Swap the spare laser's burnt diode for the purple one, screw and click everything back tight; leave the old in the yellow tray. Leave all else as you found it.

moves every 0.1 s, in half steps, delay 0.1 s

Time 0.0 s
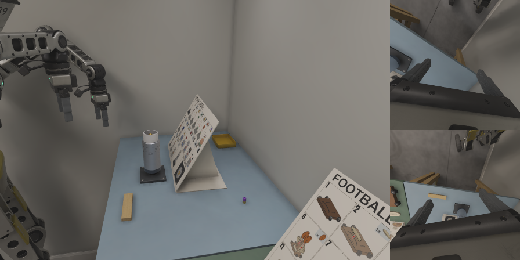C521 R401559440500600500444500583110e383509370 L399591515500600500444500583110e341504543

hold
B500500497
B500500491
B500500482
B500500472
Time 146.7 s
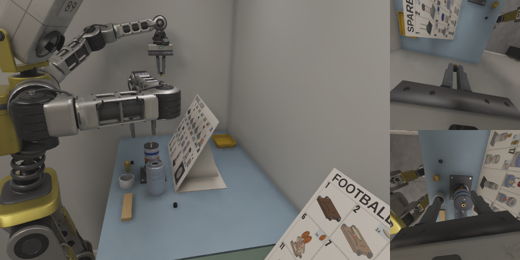C521 R449593484500600500586500552071e482542417 L462543552500600500402500481010e394504534

R442524549500444500500
R454544538500448500500
R462560531500446500500
R472576524500442500500
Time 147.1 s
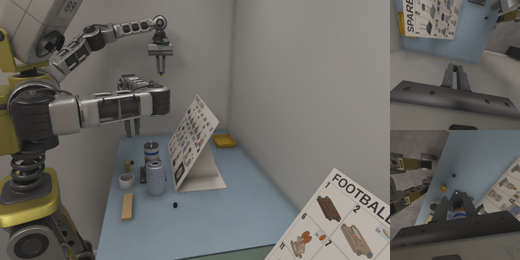C521 R436601495500600499551501586034e471546433 L462543552500600500402500481010e394504534

R480588517503438501500
R488592511503436501500
R492588506500438500500
R497566504500456500500
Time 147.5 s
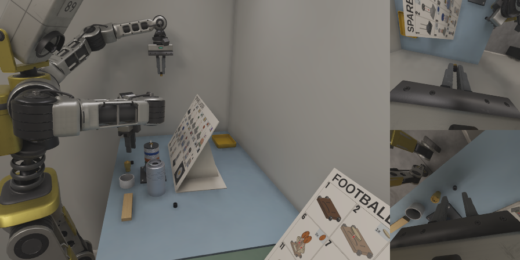C521 R433621498500600499507501600034e467555436 L462543552500600500402500481010e394504534

R498540501500476500500
R500518500
R500506500
hold
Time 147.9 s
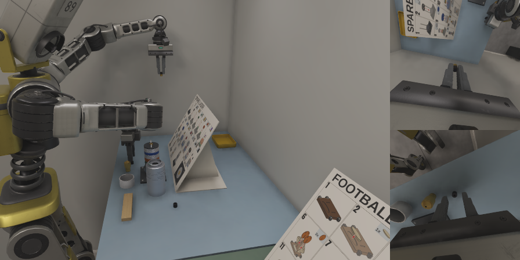C521 R433626498500600499496501600034e466558436 L462543552500600500402500481010e394504534

hold
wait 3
R500508500
R501516497
R499520498
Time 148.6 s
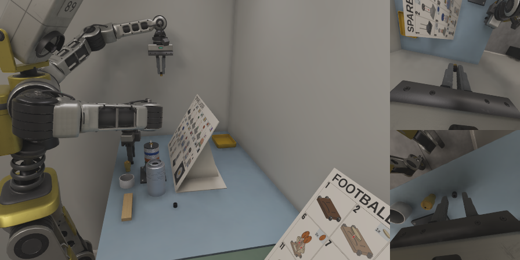C521 R433628498500600499496501600034e466558436 L462543552500600500402500481010e394504534

R500520500
hold
hold
R500500500
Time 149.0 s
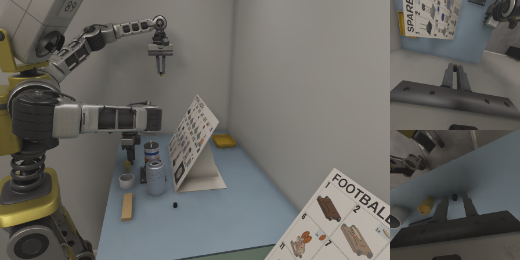C521 R433631498500600499496501600034e466560436 L462543552500600500402500481010e394504534

hold
R500500500502500499466
hold
hold
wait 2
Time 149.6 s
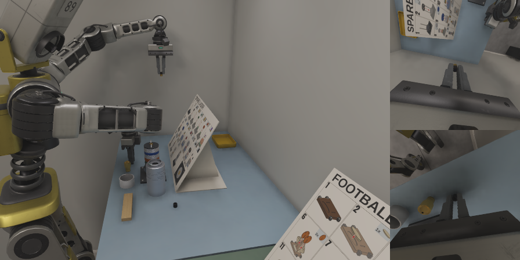C521 R433631498500600500496500600012e466560436 L462543552500600500402500481010e394504534

hold
R500480500500490500500
R502458499500476500500
R505430497498450501500
R511412492498426501500
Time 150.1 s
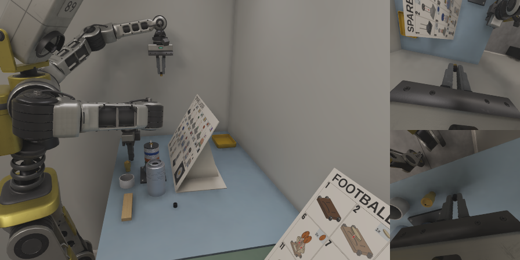C521 R433625498500600500483500599012e467557436 L462543552500600500402500481010e394504534

R521404484500416500500
R530408480500416500500
R542418473498416501500
R552430466498418501500
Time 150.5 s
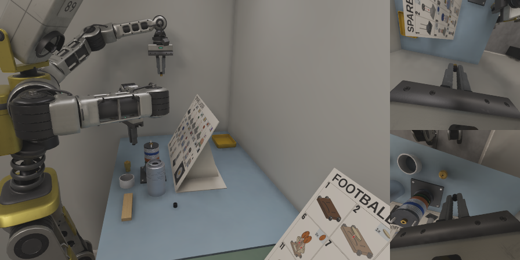C521 R440602493500600500423500564012e474543430 L462543552500600500402500481010e394504534

R564440458500416500500
R572448453499414498500
R567464456499424498500
R554482465500438500500
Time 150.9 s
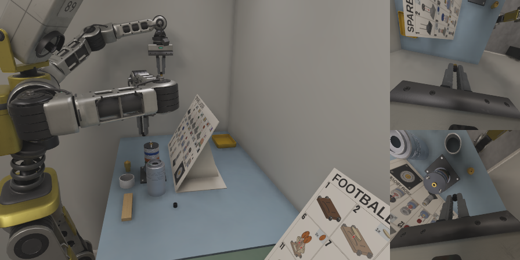C521 R454591484500600501400500509012e482538417 L462543552500600500402500481010e394504534

R532502479498460501500
R515516490497478499500
R505514497499490498500
hold
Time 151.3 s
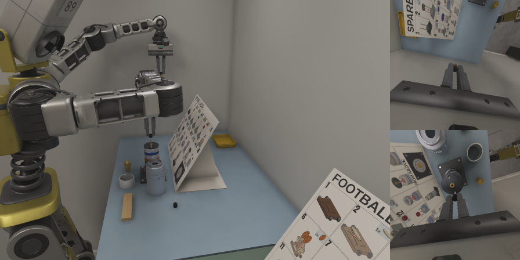C521 R459592481500600500401500488012e483539413 L462543552500600500402500481010e394504534

hold
hold
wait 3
R499510498
R499520498
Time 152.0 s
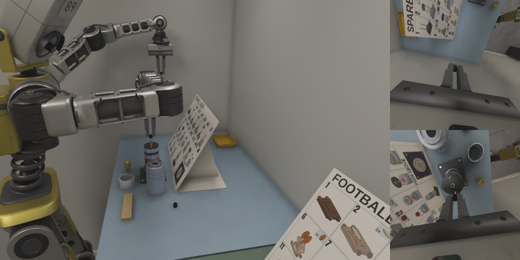C521 R458593481500600500401500488012e483539413 L462543552500600500402500481010e394504534

R501522497
R500518500
R500512500
hold
